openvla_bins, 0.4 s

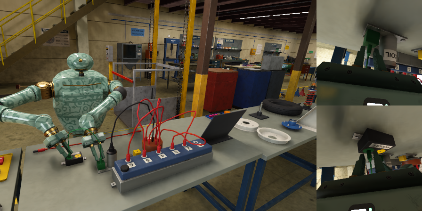R -474 252 985, 61 79 -1, 35 -26 90, 23. L -299 264 958, 42 85 -30, 77 -16 62, 22. Base. Camera 627, 6 -95 -31

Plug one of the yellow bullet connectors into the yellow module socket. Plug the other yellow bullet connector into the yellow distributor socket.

126 125 128 128 128 128 53 127 125 129 128 128 128 52 128 128 128
